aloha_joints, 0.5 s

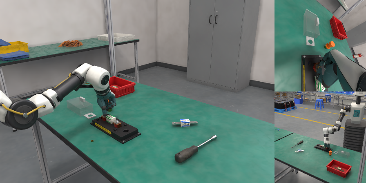R joints 39 12 70 24 -82 -42, 603 -302 42, -5 -17 -98, 80 59 -14, 0, tips 17 35 106, 19 56 107, 6 44 73, -10 40 65, -21 39 59. Torso joints 351. Base. Camera -121 -950 513, 78 51 -35, 53 -84 -4
[0.686, 0.211, 1.226, 0.424, -1.431, -0.733, 0.00, 0.017, 0.035, 0.106, 0.019, 0.056, 0.107, 0.006, 0.044, 0.073, -0.010, 0.040, 0.065, -0.021, 0.039, 0.059, 0.351, 0.000, 0.000, 0.000]

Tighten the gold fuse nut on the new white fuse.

[0.554, 0.004, 1.292, -0.399, -1.249, 0.362, 0.00, 0.018, 0.042, 0.103, 0.020, 0.050, 0.104, 0.006, 0.044, 0.067, -0.010, 0.041, 0.060, -0.021, 0.040, 0.054, 0.351, 0.000, 0.000, 0.000]
